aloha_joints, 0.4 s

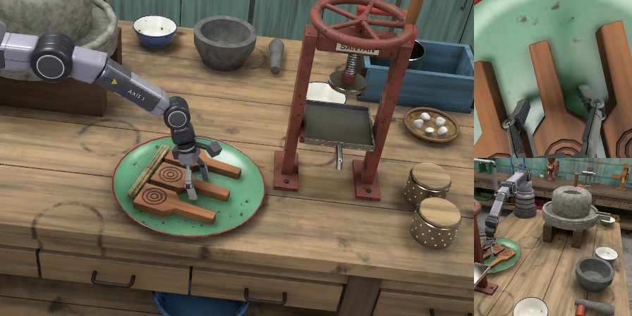R joints 39 87 35 -11 40 29, 508 -446 19, 16 -29 -94, -87 -49 0, 67. Camera -278 -1335 1078, 55 55 -63, 75 -65 9
[0.683, 1.516, 0.617, -0.197, 0.702, 0.510, 0.73]

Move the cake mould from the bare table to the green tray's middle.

[0.683, 1.379, 0.760, -0.198, 0.696, 0.511, 0.73]
